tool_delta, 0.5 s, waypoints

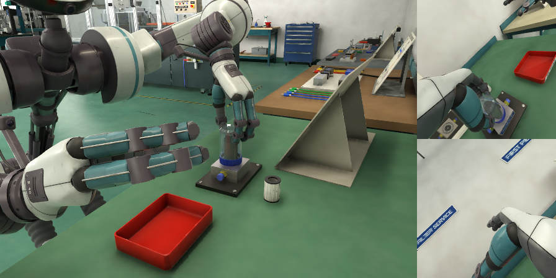R -49 141 338, 92 -5 39, 34 -40 -85, 119, tips 21 -13 152, 30 130 154, 6 130 155. L 51 268 722, -2 100 -1, -56 -1 83, 46, tips 20 -24 153, 34 -91 155, 9 -90 154. Camera 393, -1 37 93, 100 2 0

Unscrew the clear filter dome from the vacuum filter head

R499501500500500500500 L501499501501499396485t503484497i499508499m500505499
